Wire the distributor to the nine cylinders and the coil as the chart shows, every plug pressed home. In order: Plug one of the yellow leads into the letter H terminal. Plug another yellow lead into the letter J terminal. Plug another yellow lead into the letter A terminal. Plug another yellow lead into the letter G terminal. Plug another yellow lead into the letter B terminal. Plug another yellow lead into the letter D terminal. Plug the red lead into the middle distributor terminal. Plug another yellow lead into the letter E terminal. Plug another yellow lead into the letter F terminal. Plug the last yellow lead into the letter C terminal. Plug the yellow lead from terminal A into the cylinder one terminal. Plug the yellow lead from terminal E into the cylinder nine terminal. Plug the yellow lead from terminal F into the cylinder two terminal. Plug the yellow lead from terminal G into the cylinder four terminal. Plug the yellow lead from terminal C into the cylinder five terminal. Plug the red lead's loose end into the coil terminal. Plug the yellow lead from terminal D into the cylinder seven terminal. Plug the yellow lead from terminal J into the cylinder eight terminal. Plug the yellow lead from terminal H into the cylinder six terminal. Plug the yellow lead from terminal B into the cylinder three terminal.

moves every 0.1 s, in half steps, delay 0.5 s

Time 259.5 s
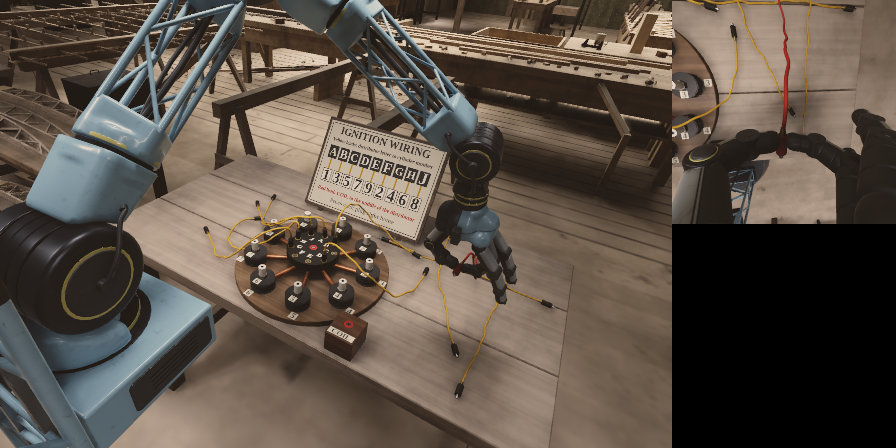C534 R573634409515599507581492441006t500483656i530597676m500512659r470595676e469500424

R515410538529486486500
R504426527528486489500
R490444510528486489500
R469466488528486489500
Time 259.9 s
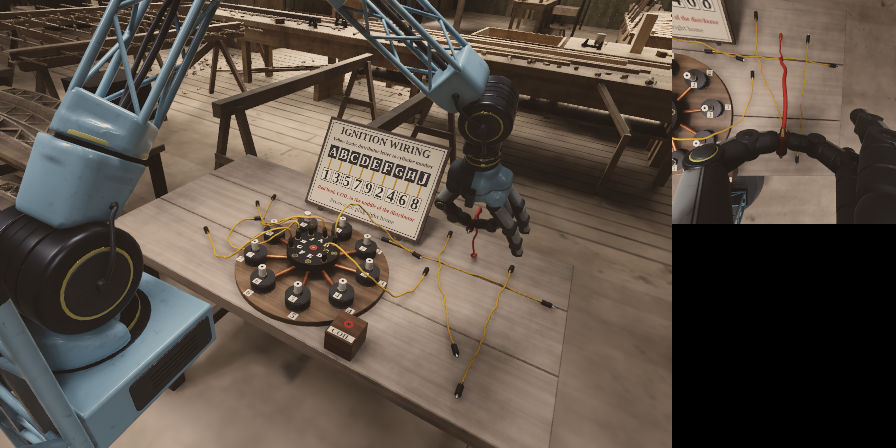C534 R578610421524593528586493449006t500483656i530595676m500512659r470595676e463487411

R447484468530486491500e489468430
R429498449533486491500e490472432
R418508440533486491500e497478436
R414512436534484492500
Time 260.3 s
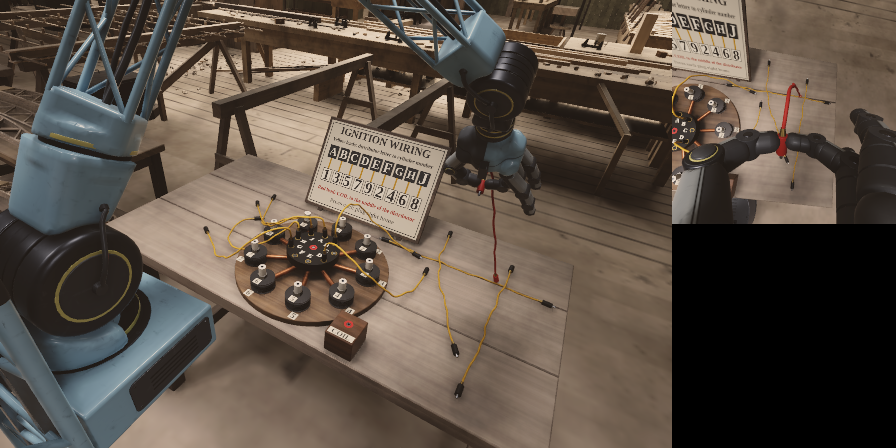C534 R580592428528583548590494457006t500483656i530595676m500512659r470595676e460478397

R412514435533484494500
R414516436534484495500
R415518438533484496500
R425526445530486496500
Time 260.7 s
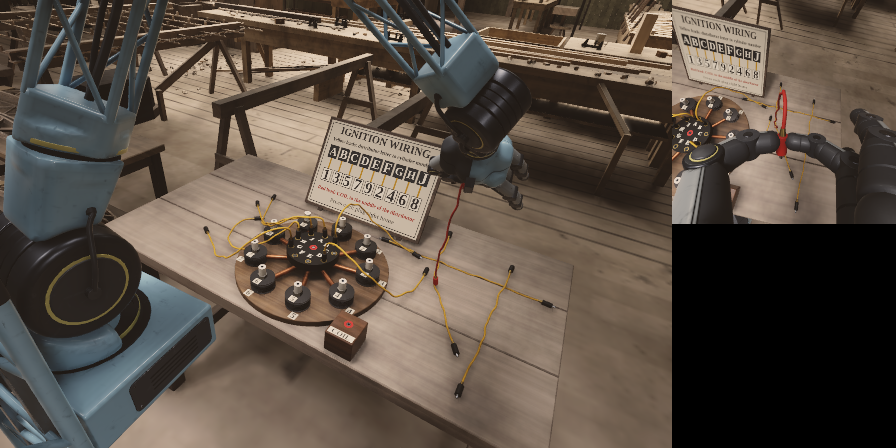C534 R568589421529568567594495465005t500483656i530595676m500512659r470595676e457471383

R436534456527486499500
R451550475525486500500
R466564488523488500500e621572531
R476572495521490499500
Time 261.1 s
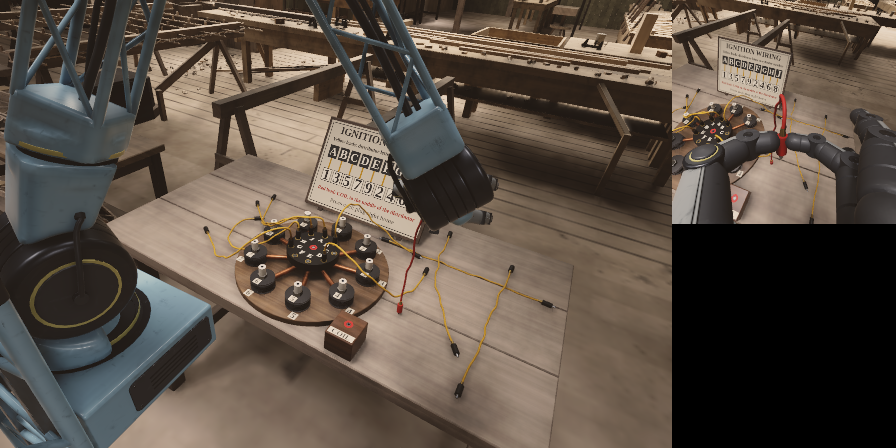C534 R550591409524548584597496474005t500483656i530595677m500512659r470595676e459469372

R480576500520490500500e620584504
R482578501518492502500e614580474
R484578501517492500500e604578455
R483578502516492499500e597584465
